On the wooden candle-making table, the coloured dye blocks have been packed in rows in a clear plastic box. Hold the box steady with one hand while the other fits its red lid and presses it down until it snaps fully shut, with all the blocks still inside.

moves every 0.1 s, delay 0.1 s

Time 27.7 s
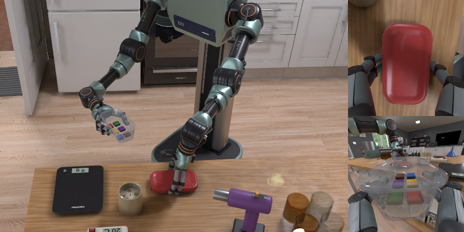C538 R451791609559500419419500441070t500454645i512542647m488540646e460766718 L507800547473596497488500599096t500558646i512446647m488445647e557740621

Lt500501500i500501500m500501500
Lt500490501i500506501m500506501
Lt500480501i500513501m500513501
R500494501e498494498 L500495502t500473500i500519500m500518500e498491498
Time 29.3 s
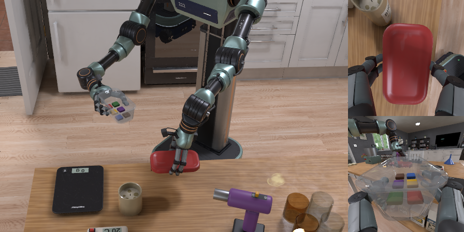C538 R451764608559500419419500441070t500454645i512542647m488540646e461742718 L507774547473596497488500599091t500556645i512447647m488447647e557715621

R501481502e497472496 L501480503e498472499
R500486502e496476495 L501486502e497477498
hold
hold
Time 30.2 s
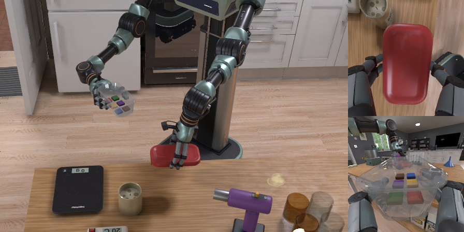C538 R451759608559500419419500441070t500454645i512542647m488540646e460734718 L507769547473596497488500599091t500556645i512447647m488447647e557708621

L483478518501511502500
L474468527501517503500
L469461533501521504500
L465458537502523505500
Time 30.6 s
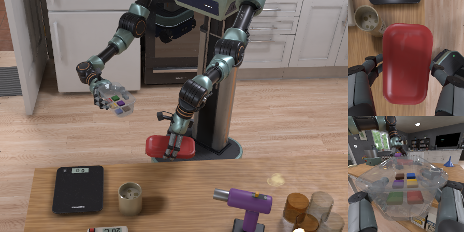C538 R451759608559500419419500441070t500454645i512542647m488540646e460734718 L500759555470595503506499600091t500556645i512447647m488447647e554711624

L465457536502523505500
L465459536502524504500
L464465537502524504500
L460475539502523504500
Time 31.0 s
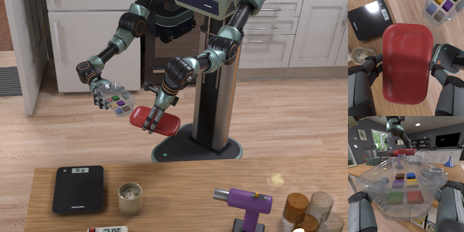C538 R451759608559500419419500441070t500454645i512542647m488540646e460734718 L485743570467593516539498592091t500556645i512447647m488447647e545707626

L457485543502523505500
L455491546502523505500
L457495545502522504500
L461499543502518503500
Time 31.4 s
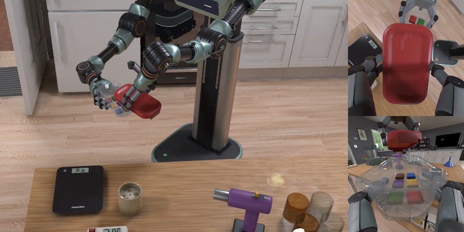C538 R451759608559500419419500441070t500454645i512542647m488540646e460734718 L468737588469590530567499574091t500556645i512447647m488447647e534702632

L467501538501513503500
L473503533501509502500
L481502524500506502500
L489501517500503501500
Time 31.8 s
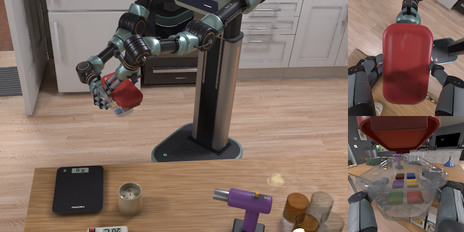C538 R450759609559500419419500441070t500454645i512542647m488540646e460734718 L456738603472589537579499561091t500556645i512447647m488447647e527700638

L495501510500502501500
L498500505
hold
hold
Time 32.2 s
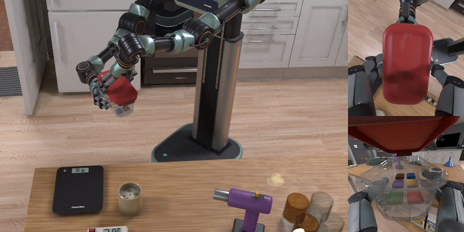C538 R451759609559500419419500441070t500454645i512542647m488540646e460734718 L453739606472589537581500559091t500556645i512447647m488447647e526700639

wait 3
L503499501
L504499501
hold
hold
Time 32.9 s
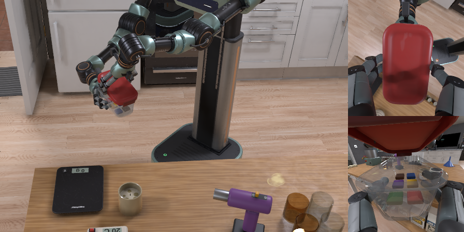C538 R451759609559500419419500441070t500454645i512542647m488540646e460734718 L453739606472589537581500559091t500556645i512447647m488447647e527701639

hold
L500503501
L500507501500500499500
L500508501
L500506502
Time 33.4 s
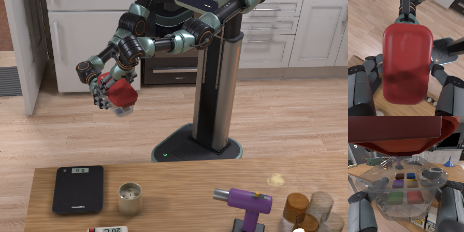C538 R451759609559500419419500441070t500454645i512542647m488540646e460734718 L453742606473589538581499559091t500556645i512447647m488447647e526700639

L500503504
L499501506
L498501506497500498500
L498504505494500495500
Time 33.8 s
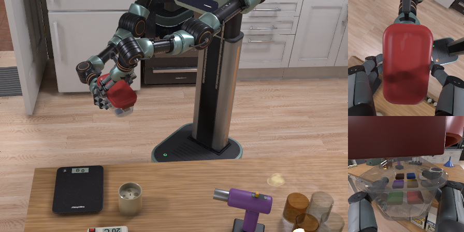C538 R451759609559500419419500441070t500454645i512542647m488540646e460734718 L452743607474590536581500559091t500556645i512447647m488447647e526701640

L499506505492500494500
L499507505491500493500
L500507504492500494500
L500506503493500495500
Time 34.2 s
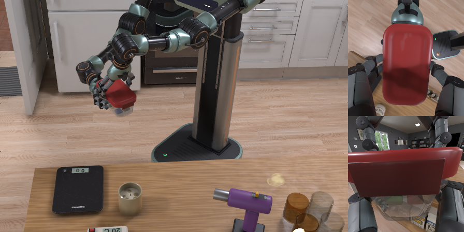C538 R450759609559500419419500441070t500454645i512542647m488540646e460734718 L451747608482595525581500559091t500556645i512447647m488447647e523702644

L502505502
L503504501
L503502500
hold
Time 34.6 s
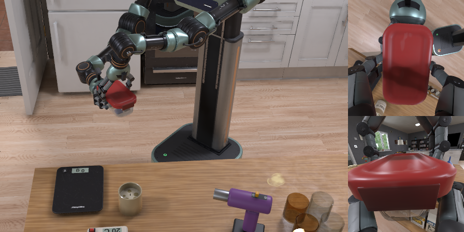C538 R451759609559500419419500441070t500454645i512542647m488540646e460734718 L452749608484596522581500559091t500556645i512447647m488447647e522703645

hold
hold
L502502502
L502505502
L502507501
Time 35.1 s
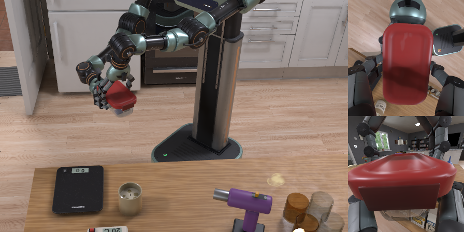C538 R451760609559500419419500441070t500454645i512542647m488540646e460734718 L452749608484596522581500559091t500556645i512448647m488448647e522703645

L502509501
L502509502
L503509502t500473500i500519500m500518500
hold
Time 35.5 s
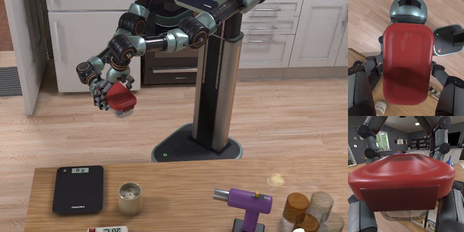C538 R451760609559501419419501441070t500454645i512542647m488540646e460734718 L451750607484596522581500559091t500557645i512448646m488448646e523703645

L503506502500500499500
L503502502
L502498502
L502495502
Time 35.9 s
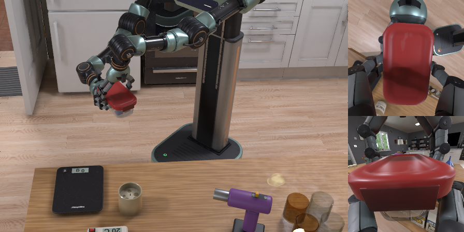C538 R451760609559500419419500441070t500454645i512542647m488540646e460734718 L451749607484596522581500559091t500557645i512448646m488448647e522702645

L503494503
L502495502
L502497502
hold
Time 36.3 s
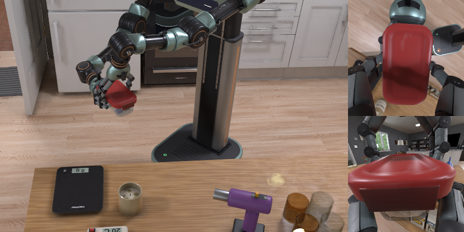C538 R451759608559500419419500441070t500454645i512542647m488540646e461734718 L452748607485596522581499559091t500556645i512447647m488447647e522702645

hold
hold
Rt500519498i500484498m500485498 L502498502
Rt500507500i500495500m500495500 L502499502
Rt500499500i500501500m500501500
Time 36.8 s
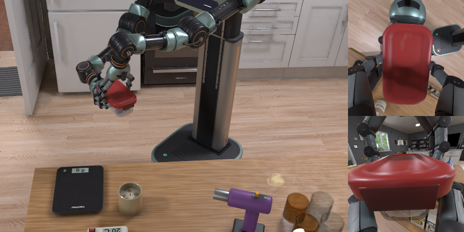C538 R451759609559500419419500441071t500453645i512542647m488540646e461734718 L452748608485596522581499559091t500556645i512447647m488447647e522702645

R500499503t500498500i500502500m500502500 L502499501
R499498505t500497500i500503500m500503500 L504499498
R496498508t500497500i500504500m500504500 L509498493
R490498515t500489500i500513500m500514500 L516498484
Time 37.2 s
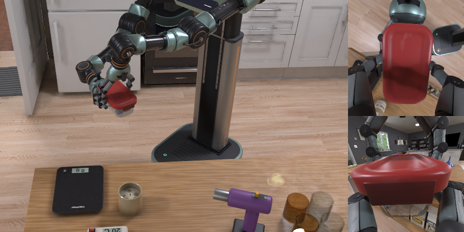C538 R450759610559500419419500441077t500450645i512545647m488543647e460735719 L453748606485596522581499559091t500556645i512447647m488447647e523702644

R484499523t500483500i500519500m500520500 L523499476
R480499528t500487501i500518500m500518500 L533501468499501500500
R480498529t500491500m500513499 L541503464498502500500
R483498525t500495500 L549507463498504500500
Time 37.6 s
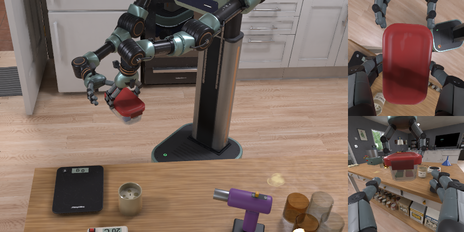C538 R442759620559500419419500441112t500434646i512564647m488563647e458739727 L464749593485597521582500558091t500556645i512447647m488447647e529703637

R487499520m500503500 L554509463497505500500
R491499513t500498500 L559511464497506500500
R496499508t500501500 L560512466497506500500
R499498504 L561512471498506500500
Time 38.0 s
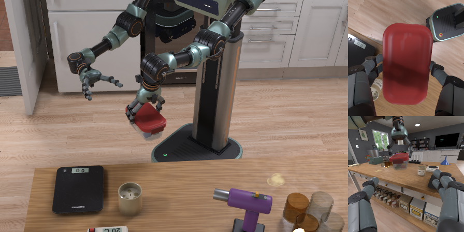C538 R438759626559500419419500441117t500431646i512566647m488566647e456740731 L486754577486597519586502551092t500556645i512447647m488447647e541709630

L562512474498506500500
L564512477498507499500
R501499501 L566512479498507499500
L567513483499507499500
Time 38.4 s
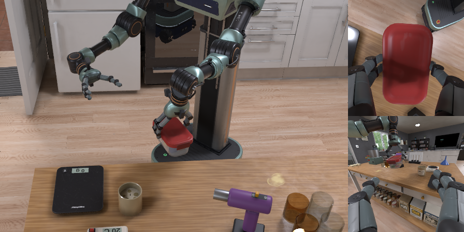C538 R438759626559500419419500441116t500433646i512566647m488566647e456740731 L512760565488598517590503543092t500556645i512447647m488447647e556714625

L567513487499506500500
L568513492499506499500
L568513496500507499500
L567512500500507499500
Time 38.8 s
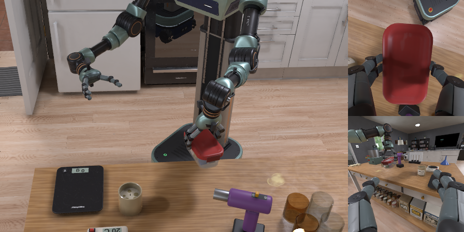C538 R438759626559500419419500441116t500433646i512566647m488566647e456740731 L539766560490598518594503534092t500556645i512447647m488447647e574719623

L569513504501507499500
L568513509501506499500
L567512512502506500500
L567512516502506500500
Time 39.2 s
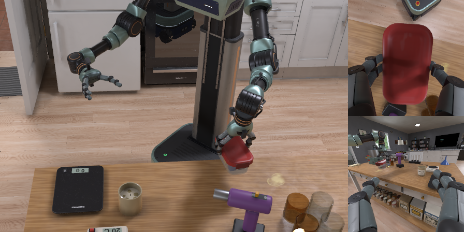C538 R438759626559500419419500441116t500433646i512566647m488566647e456740731 L567772561493598520597502525092t500556645i512447647m488447647e595722625

L565512520502506499500
L565512524502506499500
L561511525503506499500
L561511528503506499500
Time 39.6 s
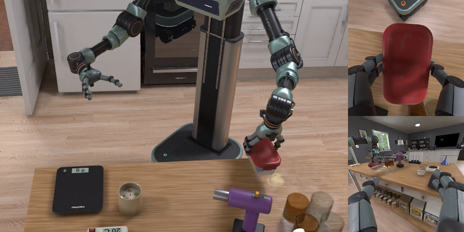C538 R438759626559500419419500441116t500433646i512566647m488566647e456740731 L594777568496597524599500517092t500556645i512447647m488447647e617719632

L556512527503506500500
L548513523503504500500
L537515516502503500500
L525516509
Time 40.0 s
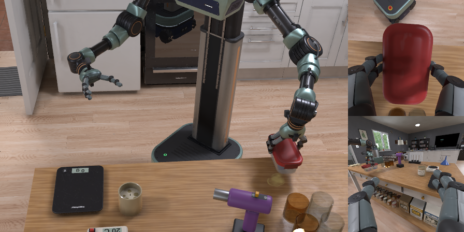C538 R438759626559500419419500441116t500433646i512566647m488566647e455740731 L614784576497596527599500510092t500556645i512447647m488447647e631713637

L515516504
L509513502
L505509501
R500499502 L504505501
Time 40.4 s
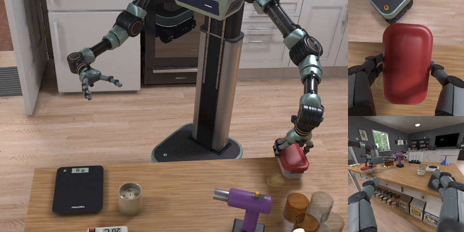C538 R438759626559500419419500441116t500433646i512566647m488566647e455740731 L619790576497596528600500510092t500556645i512447647m488447647e630715638

hold
L501499501
hold
hold
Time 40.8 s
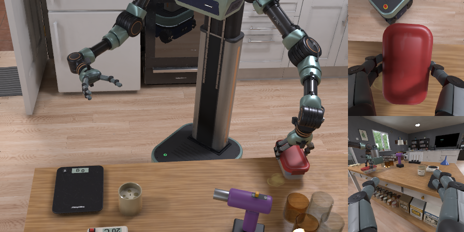C538 R438759626559500419419500441116t500433646i512566647m488566647e455740731 L620790576498596528600500510091t500556645i512447647m488447647e630715637

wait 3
R499499501
hold
hold
L500499502
hold
L500500502t500487500i500510500m500510500
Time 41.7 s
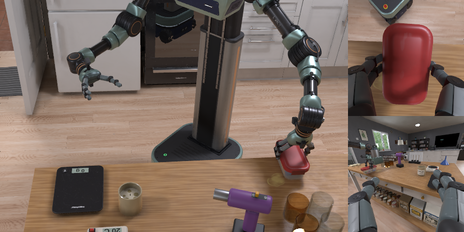C538 R438759626559500419419500441116t500433646i512566647m488566647e455739731 L620790576498596528600500510091t500556645i512447647m488447647e630715638

Lt500501500i500500501m500500501
Lt500502500i500499500m500499500
Lt500503500i500498500m500498500
Lt500503500i500497500m500497500
Lt500507500i500492500m500492500
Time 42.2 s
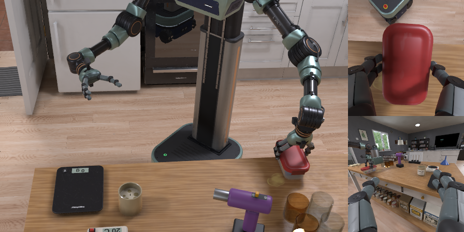C538 R438759626559500419419500441116t500433646i512566647m488566647e455739731 L620791576498596528600500510097t500559645i512445647m488445647e630716638

Lt500505500i500493500m500493500
Lm500496500
Li500499500
hold
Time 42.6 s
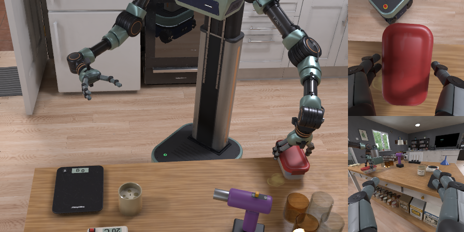C538 R438759626559500419419500441116t500433646i512566647m488566647e455739731 L620791576498596528600500510109t500564645i512438647m488438647e630716638

L500495501t500499500
L500489501
L498481502
L495474503
L489468504
